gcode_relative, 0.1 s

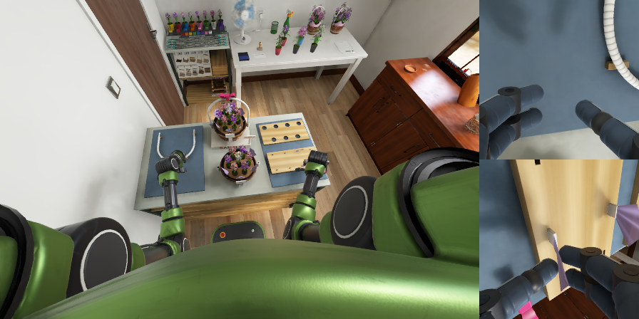R 434 -456 95, 53 -24 -81, 84 2 54, 2, tips 0 -10 145, 12 8 147, -12 11 146. L 526 266 107, 15 2 -99, 98 -15 15, 28, tips 0 23 146, 12 -22 147, -12 -22 147. Base. Camera 95 -8 963, 45 -6 -89, -13 -99 0

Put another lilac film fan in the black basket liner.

T1 G91 G1 X0.0 Y-0.1 Z5.1 A0.0 B0.0 C0.0 S0.0
T2 G91 G1 X0.0 Y0.0 Z0.0 A0.0 B0.0 C0.0 S27.9
